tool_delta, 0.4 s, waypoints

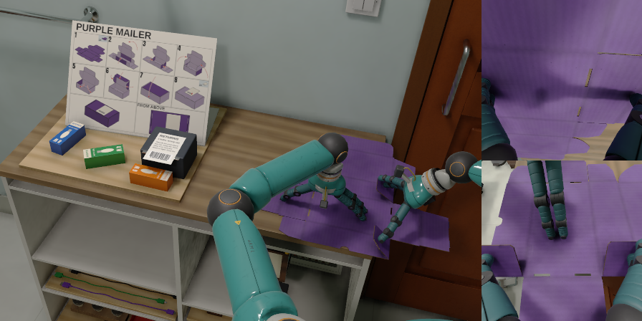R 382 968 971, -62 77 16, 23 -2 97, 126, tips 0 -103 125, 12 104 127, -12 101 130. L 249 997 1000, 6 98 16, -97 2 26, 126, tips 0 103 125, 12 -102 129, -12 -102 129. Base. Camera 995, 2 64 76, 100 -4 0

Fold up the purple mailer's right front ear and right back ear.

R500501522500500500500t500500500i500499500m500502498 L502500507498500500500t500498502i500501501m500500500 B500501500
